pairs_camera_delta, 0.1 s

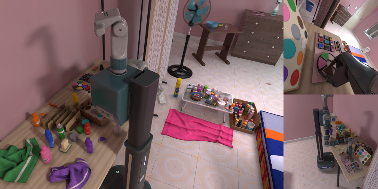R -108 -97 1654, -10 79 61, 75 -34 56, 16, tips 15 26 124, 16 70 125, 6 44 65, -10 41 58, -22 41 52. Base. Camera 988, 9 -79 -61

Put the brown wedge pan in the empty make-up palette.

position x=+0 y=+6 z=+5 rotation rx=+0.2 ry=+0.1 rz=-0.1 grip=-16 thumb thumb_x=+1 thumb_y=+6 thumb_z=-1 index index_x=+1 index_y=-6 index_z=-1 middle middle_x=+0 middle_y=-1 middle_z=+0 ring ring_x=+0 ring_y=+0 ring_z=+0 little little_x=+0 little_y=-1 little_z=+0 | base forward=+0 left=+0 turn_left=+0.0
